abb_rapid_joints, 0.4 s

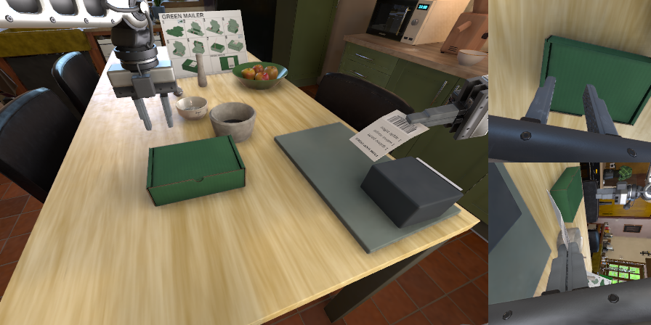R joints 109 96 -110 79 -20 86 -10, 380 -441 185, 35 88 -32, -4 35 93, 0. L joints 116 3 -127 52 -48 82 38, 560 58 155, 0 0 -100, 1 -100 0, 35. Torso joints 443. Base. Head -15 42. Camera 121 -22 398, 72 -19 -67, -26 -97 0
T_ROB_R: MoveAbsJ [108.8,96.2,-109.9,78.5,-20.1,85.5,-10.0], vmax, fine, tool0;
T_ROB_R: g_MoveTo 0.0;
T_ROB_L: MoveAbsJ [116.1,2.7,-126.9,52.2,-47.8,81.9,38.0], vmax, fine, tool0;
T_ROB_L: g_MoveTo 35.5;
Set_torso [442.9];
Set_base [0.0,0.0,0.0];
Set_head [-15.0,42.1];

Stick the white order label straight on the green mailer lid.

T_ROB_R: MoveAbsJ [104.7,92.4,-110.4,96.0,-14.1,59.3,-7.1], vmax, fine, tool0;
T_ROB_L: MoveAbsJ [116.1,2.8,-126.9,52.3,-47.8,81.8,38.1], vmax, fine, tool0;
Set_base [0.1,-0.1,0.0];
